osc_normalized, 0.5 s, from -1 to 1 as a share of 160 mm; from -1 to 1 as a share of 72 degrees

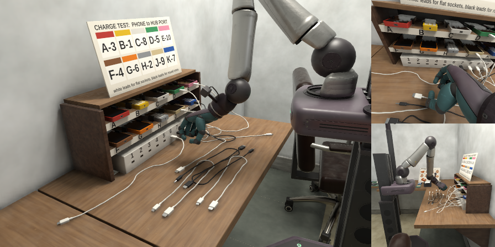R 461 180 83, 21 44 -87, 90 -44 0, 11, tips 18 28 107, 17 65 108, 7 44 74, -10 40 66, -21 39 60. Base. Camera 111 922 479, 40 -84 -37, -91 -41 -5

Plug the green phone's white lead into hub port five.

[0.000, 0.049, -0.236, -0.003, -0.003, 0.047, 0.76, 0.000, 0.000, 0.000, 0.000, 0.000, 0.000, 0.000, 0.000, 0.000, 0.000, 0.000, 0.000, 0.000, 0.000, 0.000, 0.000, 0.000, 0.000]
